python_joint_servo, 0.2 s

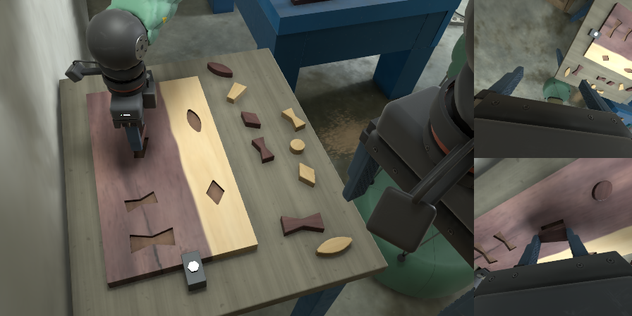R joints 100 32 -103 76 -81 85 -116, 948 -198 68, 0 -1 -100, -38 -92 0, 51. L joints 117 42 -96 84 -71 104 -136, 840 266 355, 0 0 -100, 0 -100 0, 110. Torso joints 518. Camera 1041 330 653, -32 -53 -79, -89 46 5
right.servo_j([1.744, 0.566, -1.790, 1.321, -1.412, 1.480, -2.018])
right.gripper.move(0.051)
left.servo_j([2.041, 0.727, -1.670, 1.470, -1.247, 1.812, -2.375])
left.gripper.move(0.110)
torso.move(0.518)

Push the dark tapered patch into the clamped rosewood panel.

right.servo_j([1.736, 0.567, -1.806, 1.325, -1.414, 1.457, -2.017])
right.gripper.move(0.040)
